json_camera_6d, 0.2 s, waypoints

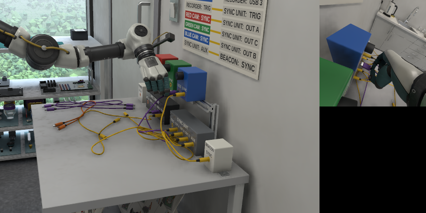R 17 -28 1193, 23 93 30, 27 23 -93, 0, tips 17 38 107, 19 52 108, 7 45 63, -10 43 56, -22 42 51. Base. Camera 494, 3 -95 -31
{"arm": {"position": [0.017, -0.028, 1.193], "rotation": [0.934, -0.298, 0.198, 0.272, 0.231, -0.934], "gripper": 0.000, "thumb": [0.017, 0.038, 0.107], "index": [0.019, 0.052, 0.108], "middle": [0.007, 0.045, 0.063], "ring": [-0.010, 0.043, 0.056], "little": [-0.022, 0.042, 0.051]}, "base": [0.000, 0.000, 0.000]}

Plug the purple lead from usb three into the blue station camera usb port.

{"arm": {"position": [0.021, -0.028, 1.195], "rotation": [0.934, -0.298, 0.198, 0.272, 0.231, -0.934], "gripper": 0.000, "thumb": [0.018, 0.045, 0.103], "index": [0.020, 0.045, 0.104], "middle": [0.007, 0.045, 0.063], "ring": [-0.010, 0.043, 0.056], "little": [-0.021, 0.041, 0.052]}, "base": [0.000, 0.000, 0.000]}
